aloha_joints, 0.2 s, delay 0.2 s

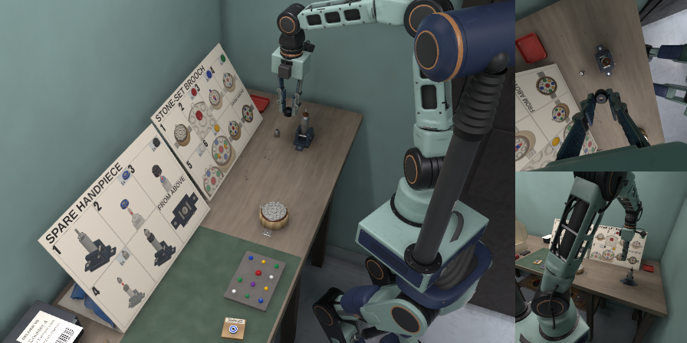R joints 33 20 48 98 -16 70 -93, 488 51 1018, 0 0 -100, -93 -38 0, 27. Torso joints 285. Camera -383 925 1914, 55 -47 -69, -66 -76 0
[0.568, 0.350, 0.844, 1.705, -0.272, 1.214, -1.616, 0.20, 0.285]

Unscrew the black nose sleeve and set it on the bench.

[0.365, 0.366, 0.653, 1.777, -0.246, 1.075, -0.759, 0.00, 0.285]
